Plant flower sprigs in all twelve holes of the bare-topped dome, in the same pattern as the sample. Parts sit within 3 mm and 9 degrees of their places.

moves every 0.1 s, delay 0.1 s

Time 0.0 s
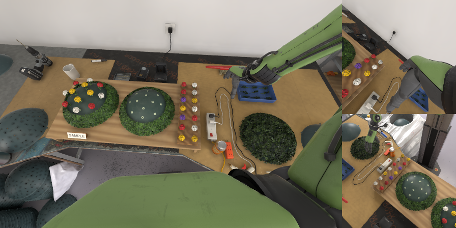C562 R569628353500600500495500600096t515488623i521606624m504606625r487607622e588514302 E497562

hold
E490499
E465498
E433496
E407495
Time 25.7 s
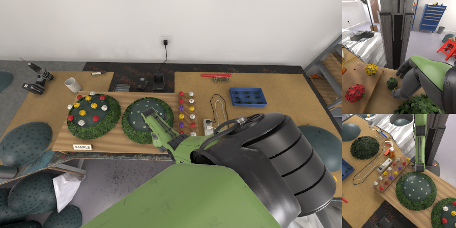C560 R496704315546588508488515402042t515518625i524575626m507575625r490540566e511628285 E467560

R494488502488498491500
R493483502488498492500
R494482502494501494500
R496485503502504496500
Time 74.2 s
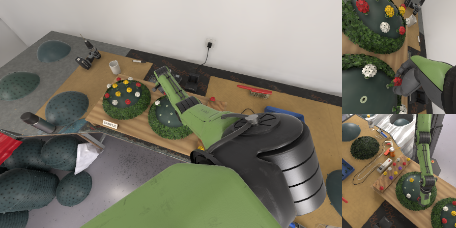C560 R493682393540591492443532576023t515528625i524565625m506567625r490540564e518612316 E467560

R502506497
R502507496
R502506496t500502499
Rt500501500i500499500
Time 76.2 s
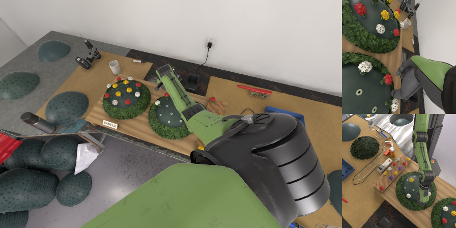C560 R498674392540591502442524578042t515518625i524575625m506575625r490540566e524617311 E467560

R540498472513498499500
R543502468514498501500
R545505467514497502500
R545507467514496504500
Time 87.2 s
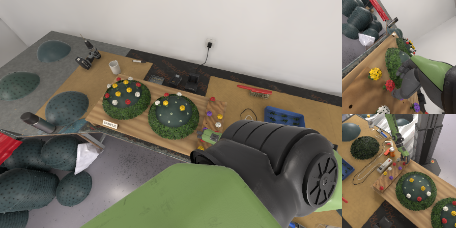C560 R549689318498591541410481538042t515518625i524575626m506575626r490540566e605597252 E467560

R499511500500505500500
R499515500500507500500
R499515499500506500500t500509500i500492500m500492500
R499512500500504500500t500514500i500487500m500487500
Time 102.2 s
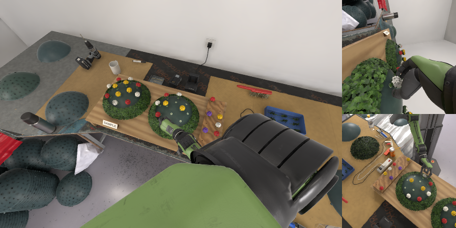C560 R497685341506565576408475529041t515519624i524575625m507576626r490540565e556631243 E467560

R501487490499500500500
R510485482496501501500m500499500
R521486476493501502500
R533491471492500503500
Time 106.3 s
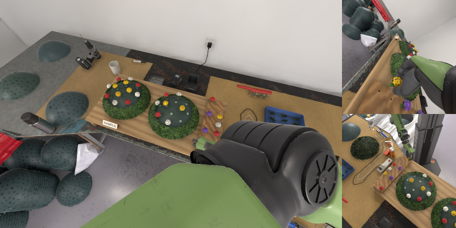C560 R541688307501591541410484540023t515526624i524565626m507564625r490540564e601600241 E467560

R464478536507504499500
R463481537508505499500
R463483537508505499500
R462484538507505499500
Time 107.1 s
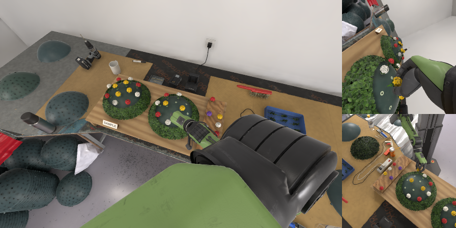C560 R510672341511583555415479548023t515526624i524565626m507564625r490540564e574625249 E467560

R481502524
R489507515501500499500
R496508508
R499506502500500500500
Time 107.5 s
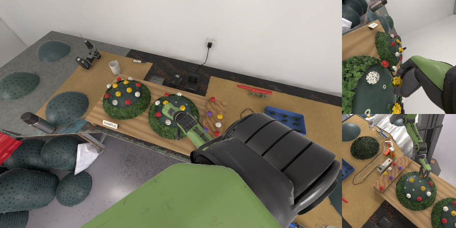C560 R501672352514581557415480549023t515526624i524565626m507564625r490540564e561631256 E467560

R500502500
hold
hold
R501501501498502501500
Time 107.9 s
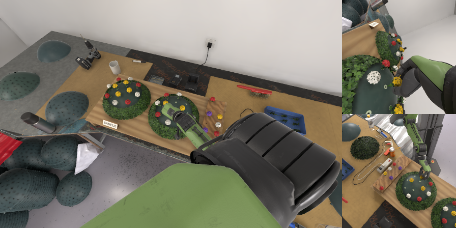C560 R501674352514581557415480549023t515526624i524565626m507564625r490540564e560632257 E467560

R501501501496504502500t499501500
R500502501496503501500
R500502501
R500502502t500503500i500498500m500498500
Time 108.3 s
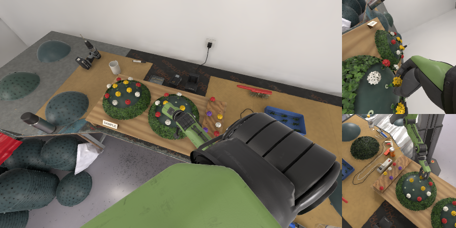C560 R501674352515584553417481553023t514526625i524565626m507564625r490540564e559632258 E467560

R500502502
R500503502
R500504501
hold
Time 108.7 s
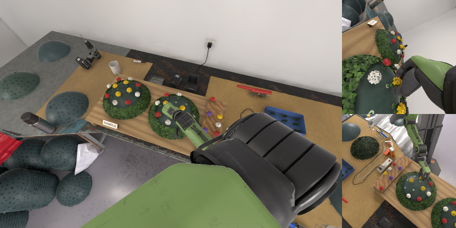C560 R501675353515584553417482553022t514526625i524564626m507564626r490540564e559632258 E467560

Rt501503499
hold
hold
R500501500
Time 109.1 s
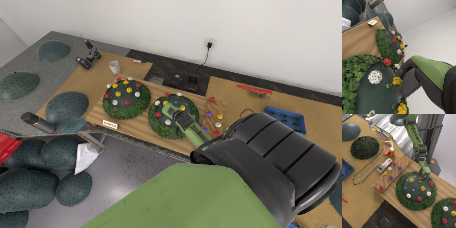C560 R501676353515584553417482553022t515527625i524564626m507564626r490540564e559632258 E467560

R500504501
R501506501
R501507502
R501507502t500502500
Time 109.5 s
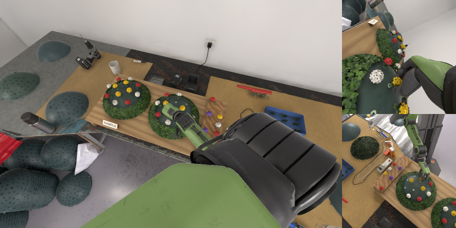C560 R502678354515584553417482553022t515527624i524564626m507564626r490540564e558632258 E467560

R500504501t500501500i500499500m500499500
Rt500499500i500501500m500501500
Rt500498500i500503500m500503500
Rt500496500i500504500m500504500
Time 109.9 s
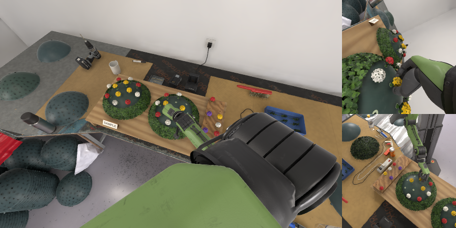C560 R502679354515584553417482553023t515526625i524564626m507564626r490540564e558632259 E467560

Rt500495500i500505500m500505500
Rt500492500i500510500m500510500r500500501
Rt500495500i500508500
Ri500505499m500505499r500500502
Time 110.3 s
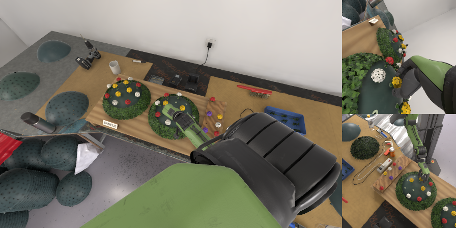C560 R502679354515584553417482553038t515520625i524573626m507572626r490540564e558632259 E467560

hold
R500498499
R499493498
R500487496
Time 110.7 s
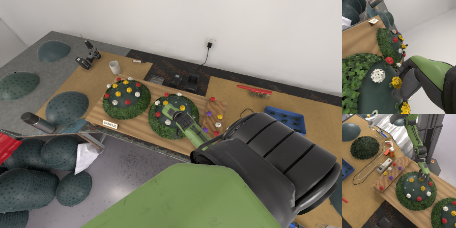C560 R502678354515584553417482553042t515518625i524576625m507575625r490540566e558632259 E467560

R508482492501500501500
R519480487502499501500
R533486483503497502500
R544494481502496502500
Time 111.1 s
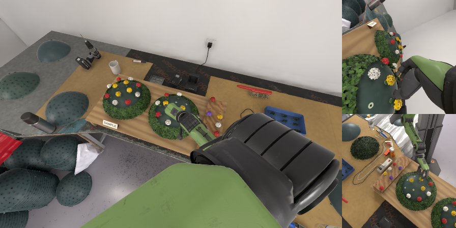C560 R505672351514583554417480552042t515518625i524576625m507575625r490540566e565630256 E467560

R549501482500494502500
R549504484497492501500
R548507485494491500500
R547509485492490499500
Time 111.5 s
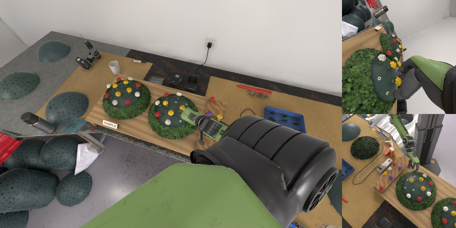C560 R524671343507583555413478545042t515518625i524576625m507575625r490540566e592613258 E467560

R547510486490489498500
R548512486489489498500
R547514487490490499500
R545514487492491501500
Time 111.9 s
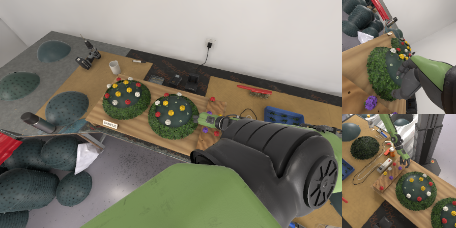C560 R547677335500591542406485531042t515518625i524576625m507575625r490540566e609589271 E467560

R543515487495492503500
R542516486498495504500
R536517487501499503500
R528517490504503502500
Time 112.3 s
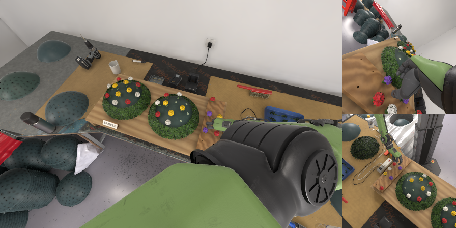C560 R563682330492593536404483524042t515518625i524576625m507575625r490540566e612582274 E467560

R516516494504505501500
R507513497503505500500
R501508499
R500503500501502500500
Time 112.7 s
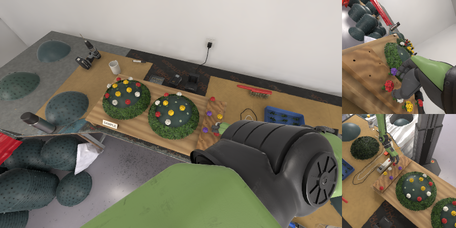C560 R571689328493591541406480528042t515518625i524576625m507575625r490540566e610588266 E467560

R499501500500501500500
hold
hold
hold
R500499500
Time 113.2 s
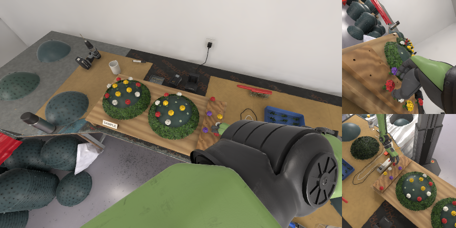C560 R571690328493591541406480529042t515518625i524576625m507575625r490540566e610590265 E467560

R500502500500502500500
R500508500500505500500
R499513499500508500500
R499515499500509500500
R499514500500508500500t500511499i500492500m500492500
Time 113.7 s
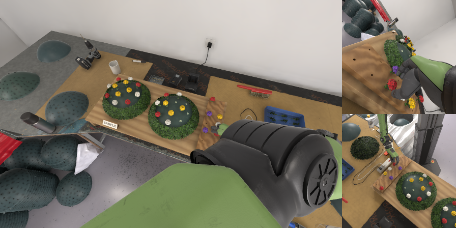C560 R571692327495591541408480533042t515518625i524576625m507575625r490540566e608593263 E467560

R499510501500506499500t500514499i500489500m500489500
R500506500t500513500i500489500m500488500
R500503500500501500500t500501500i499500500m499500500
Rt501499500m500501500r500500499
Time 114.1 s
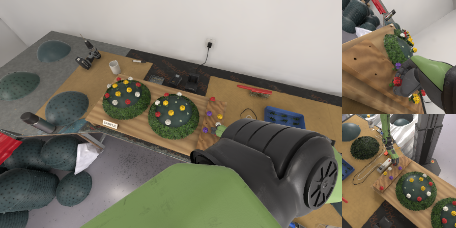C560 R571697328500591541412480543023t514528624i524566625m507567626r490540566e605598260 E467560

Rm500502499r500500498
R499500500500500500500t501503500i500498500m500498500
hold
hold
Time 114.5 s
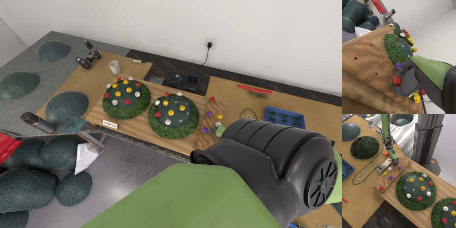C560 R571697327500591541412480543026t515527624i523569625m507568625r490540564e605598259 E467560

Rt500502499
hold
R500497500500498500500
R501491500500496500500
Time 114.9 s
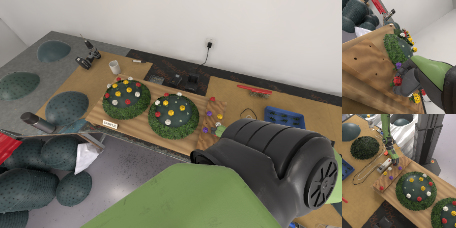C560 R571697327500591541412480543024t515528624i524567625m506567626r490540564e605598259 E467560

R500483501500492501500
R498475502499488502500
R489470504498486504500
R477468506499486506500
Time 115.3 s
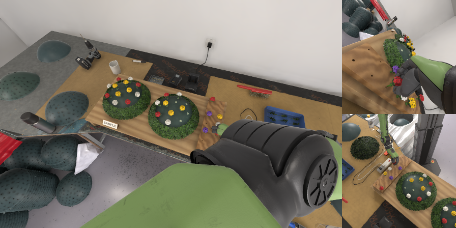C560 R570691328494591541408479533024t515528624i524567625m506567626r490540564e609591264 E467560

R466471507502488508500
R458475507506490508500
R453479507509494506500
R451483506511499504500
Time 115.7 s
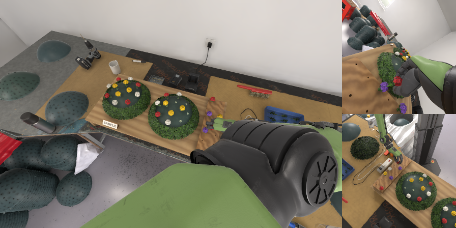C560 R557679330478589540406469515024t515528624i524567625m506567626r490540564e611585272 E467560

R451488505512503503500
R452493504514507504500
R456499504515509505500
R461504505514510506500
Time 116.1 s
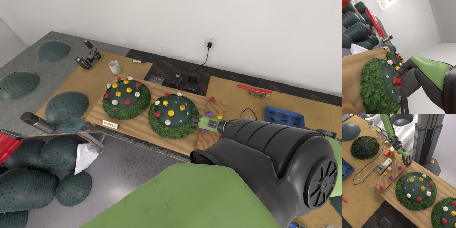C560 R536673334475579556408462512024t515528624i524567625m506567626r490540564e606596264 E467560

R467509506512510506500
R474514507510509505500
R483515507506507504500
R491513506503505503500
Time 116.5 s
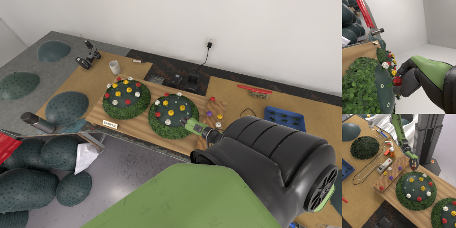C560 R522676337478565573414452517024t515528624i524567625m506567626r490540564e590615251 E467560

R496509504
R499504502500501500500
hold
R501500499500500500500
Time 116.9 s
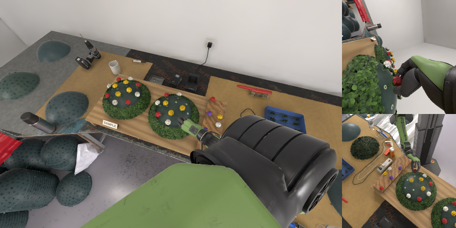C560 R519680339481562576416449520024t515528624i524567625m506567626r490540564e583620249 E467560

R500500499
hold
R500500500500500501500
R501502501499500504500
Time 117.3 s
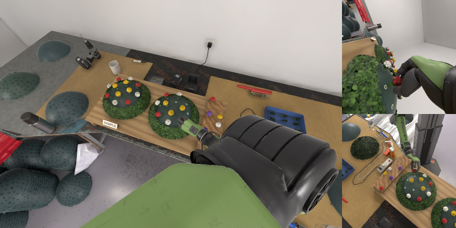C560 R519680339481562576416449520024t515528624i524567625m506567626r490540564e583620249 E467560

R501503501499501504500
R500503502
R499502502500501501500
R498501502
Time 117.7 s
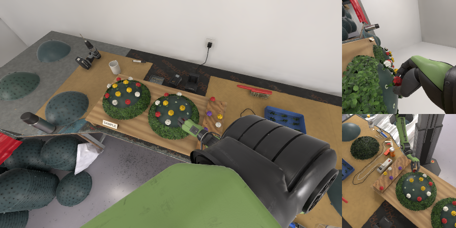C560 R520681339479562575418446521024t515528624i524567625m506567626r490540564e582620250 E467560

R499502502
R499503502500501500500
R499503501
hold
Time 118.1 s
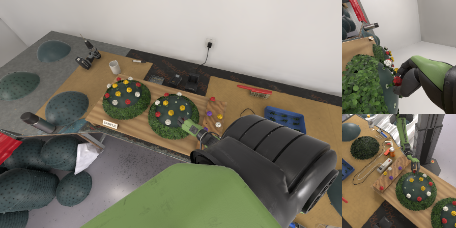C560 R519682340479562576419446522024t515528624i524567625m506567626r490540564e581621250 E467560

hold
hold
R499503502499501501500
R498506503499502501500
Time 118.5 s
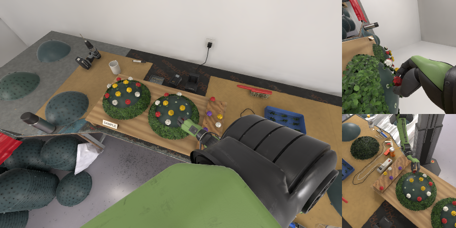C560 R519682340479562576419446522024t515528624i524567625m506567626r490540564e580622250 E467560

R498507504500502501500
R498506503500502501500
Rt500501500
Rt500499500i500501500m500501500
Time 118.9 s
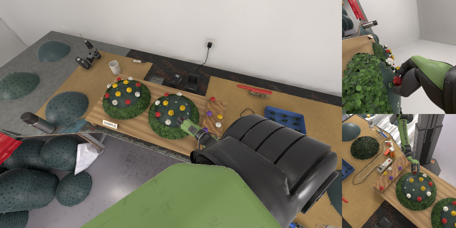C560 R518685342480562576421444525024t515528624i524567625m506567626r490540564e577623251 E467560

R501499500500500500500t500498500i500503500m500503500
Rt500496500i500504500m500504500
R500500500t500495500i500505500m500506500
Rt500493500i500506500m500506500r500500501
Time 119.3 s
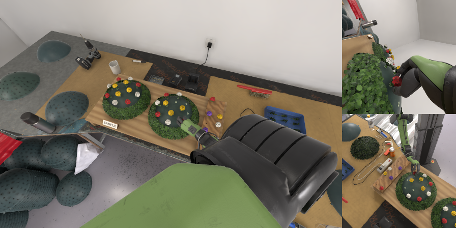C560 R518685342480562576421444525028t515526624i524569625m506569626r490540564e577624251 E467560

hold
Rt500496500r500500502
hold
R500497499
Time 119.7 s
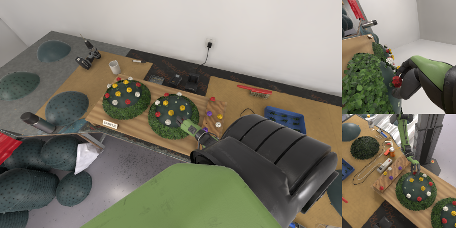C560 R518685342480562576421444525041t515519624i524575625m506575626r490540565e577624251 E467560

R502492496501498499500
R509487493499496497500
R521484493495494496500
R532485495491492495500
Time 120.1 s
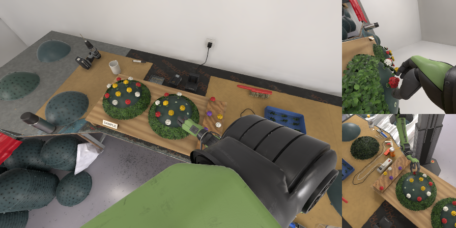C560 R521681340479564574418447522041t515519624i524575625m506575626r490540566e582621250 E467560

R542490499488492494500
R548496503487493494500
R551500505487494494500
R551503505488496494500
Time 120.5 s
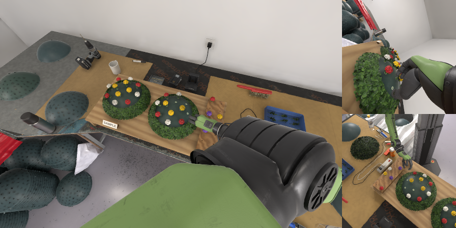C560 R539678339477577559412458521041t515519624i524575625m506575626r490540566e600605260 E467560

R550505505489499494500
R550507505490502494500
R548510505491505494500
R544512505494507494500
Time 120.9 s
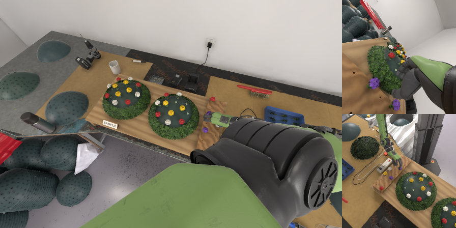C560 R558680340482587546409468525041t515519624i524575625m506575626r490540566e608591271 E467560

R536514504497508494500
R526515503498509494500
R514514501500508496500
R505512500500506497500
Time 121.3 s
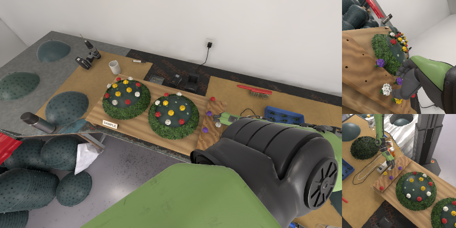C560 R574686342494591541410477537041t515519624i524575625m506575626r490540566e608590272 E467560

hold
R499502500500501500500
hold
R500500500500500500500
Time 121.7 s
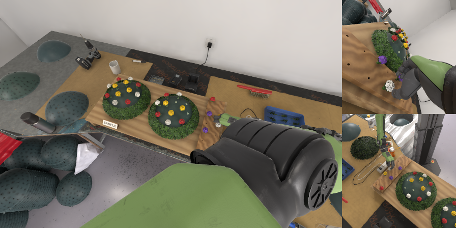C560 R576689342498591542412479542041t515519624i524575625m506575626r490540566e607593271 E467560

R500502500500501499500
R500507500500504500500
R499511500500507500500
R499515499500508500500
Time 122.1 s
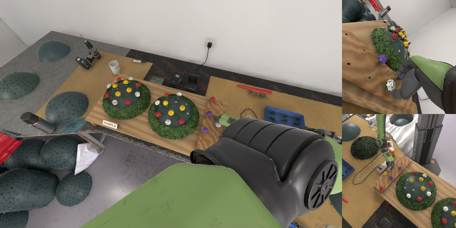C560 R576691342500591542413479545041t515519624i524575625m506575626r490540566e606594270 E467560

R498515500500507500500t500507500i500493500m500492500
R499512500500506500500t500513500i500488500m500487500
R499507500500504500500i500488500
R500504500t500502500i500499500m500499499r500500499
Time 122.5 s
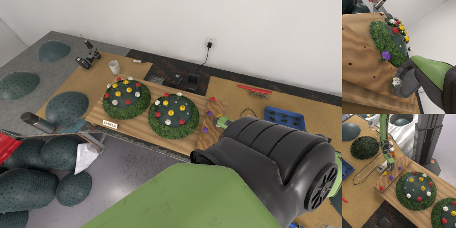C560 R576696342504591542418479553030t515524624i524570626m506569626r490540566e603601266 E467560

Rt501500500i500502500m500501499
Rt501500499r500500498
Rt501503500i500498500m500497500
hold
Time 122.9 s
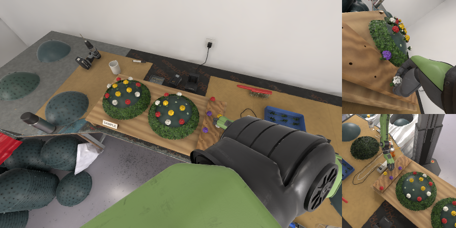C560 R576697342504591542419479554025t515527624i524568626m506566625r490540565e602602266 E467560

hold
hold
Rt500502499m500499499
R500498500500499500500
R500493500500497500500
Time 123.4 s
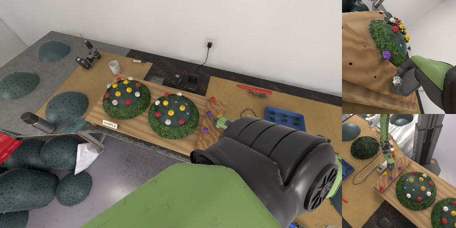C560 R576697342504591542419479554023t515527625i524566626m506565626r490540564e602602266 E467560

R499486501500494501500
R497478503499492503500
R491474505498492506500
R480474510498495510500
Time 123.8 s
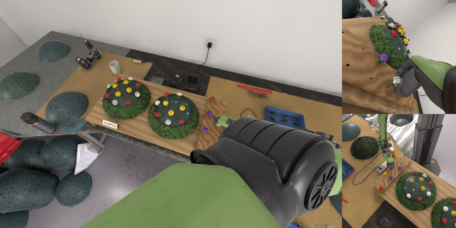C560 R575692343500591541415478548023t515527624i524566626m506565625r490540564e605596269 E467560

R469477513499497512500
R461478515501499513500
R458481515502501514500
R456485514504503514500
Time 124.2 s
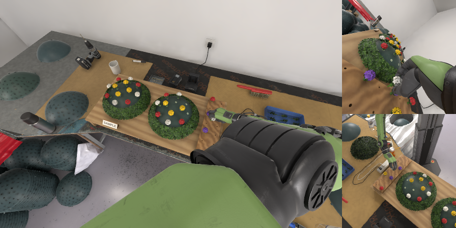C560 R563682348483590540417465544023t515527624i524566626m506565625r490540564e606593274 E467560

R457488513505504513500
R461493512505505512500
R466498510505506511500
R473504507504506509500
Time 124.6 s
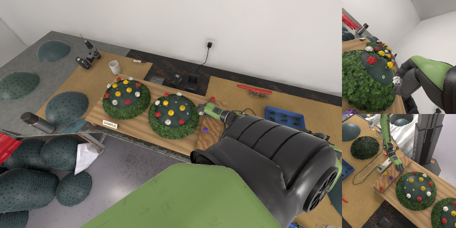C560 R545676354468583546428447545023t515527624i524566626m506565625r490540564e600603272 E467560

R480507504503505507500
R487509502501505505500
R493508501500504503500
hold
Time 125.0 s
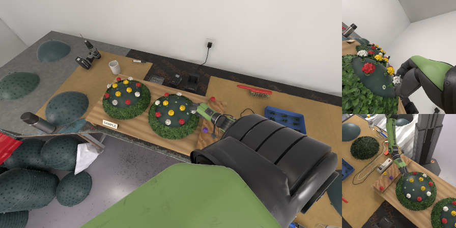C560 R535679356464577552438438548023t515527624i524566626m506565625r490540564e592613268 E467560

hold
hold
R500501501495503503500
R500503502491505506500
